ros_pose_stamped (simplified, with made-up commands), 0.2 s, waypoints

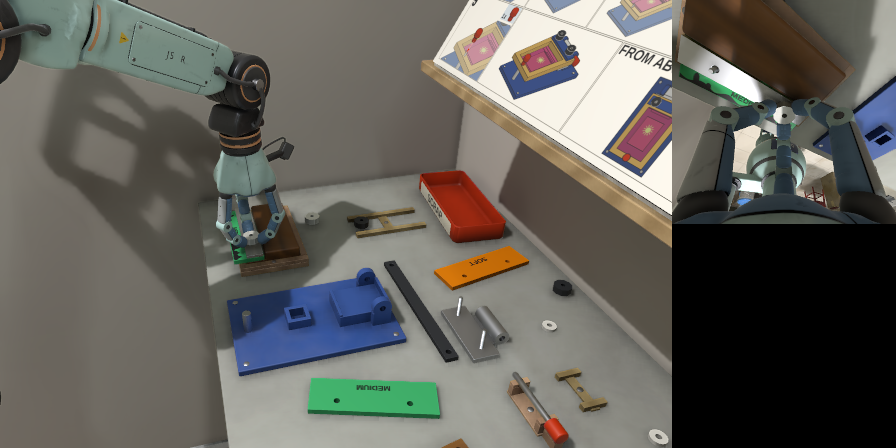R 415 130 49, 0 -1 -100, -21 -98 0, 20, tips 0 -18 146, 16 9 146, -16 8 146. Base. Camera 145 -558 523, 45 72 -53, 85 -53 0
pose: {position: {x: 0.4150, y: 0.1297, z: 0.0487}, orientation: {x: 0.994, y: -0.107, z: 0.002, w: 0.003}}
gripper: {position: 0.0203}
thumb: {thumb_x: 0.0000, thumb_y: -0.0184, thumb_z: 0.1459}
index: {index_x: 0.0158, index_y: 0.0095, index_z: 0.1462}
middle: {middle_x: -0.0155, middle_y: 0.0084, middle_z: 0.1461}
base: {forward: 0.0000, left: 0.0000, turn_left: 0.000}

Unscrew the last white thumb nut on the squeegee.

pose: {position: {x: 0.4150, y: 0.1297, z: 0.0497}, orientation: {x: 0.991, y: 0.133, z: 0.003, w: 0.002}}
gripper: {position: 0.0053}
thumb: {thumb_x: 0.0000, thumb_y: -0.0066, thumb_z: 0.1404}
index: {index_x: 0.0004, index_y: -0.0010, index_z: 0.1369}
middle: {middle_x: 0.0007, middle_y: 0.0000, middle_z: 0.1368}
base: {forward: -0.0001, left: -0.0001, turn_left: 0.000}
